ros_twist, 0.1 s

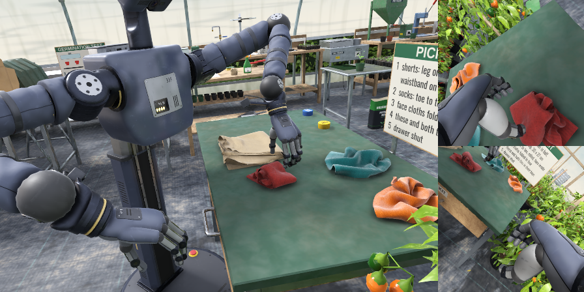R 433 -351 939, 8 12 -99, 55 82 14, 48, tips 15 16 124, 21 79 126, 4 78 125, -13 79 122, -28 81 109. L 415 176 916, -16 9 -98, -84 50 18, 68, tips 15 -5 125, 21 -88 126, 4 -88 125, -13 -89 121, -27 -89 109. Base. Camera 794 -590 1317, -58 72 -38, 80 60 -9

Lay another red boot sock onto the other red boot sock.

right_twist: {linear: {x: 0.000, y: 0.000, z: 0.000}, angular: {x: 0.00, y: 0.00, z: 0.00}}
right_gripper: {position: 0.048}
right_thumb: {thumb_x: 0.000, thumb_y: 0.000, thumb_z: 0.000}
right_index: {index_x: 0.000, index_y: 0.000, index_z: 0.000}
right_middle: {middle_x: 0.000, middle_y: 0.000, middle_z: 0.000}
right_ring: {ring_x: 0.000, ring_y: 0.000, ring_z: 0.000}
right_little: {little_x: 0.000, little_y: 0.000, little_z: 0.000}
left_twist: {linear: {x: -0.001, y: -0.043, z: -0.062}, angular: {x: 0.12, y: 0.23, z: 0.41}}
left_gripper: {position: 0.068}
left_thumb: {thumb_x: 0.000, thumb_y: 0.000, thumb_z: 0.000}
left_index: {index_x: 0.000, index_y: 0.000, index_z: 0.000}
left_middle: {middle_x: 0.000, middle_y: 0.000, middle_z: 0.000}
left_ring: {ring_x: 0.000, ring_y: 0.000, ring_z: 0.000}
left_little: {little_x: 0.000, little_y: 0.000, little_z: 0.000}
cmd_vel: {linear: {x: 0.000, y: 0.000}, angular: {z: 0.00}}
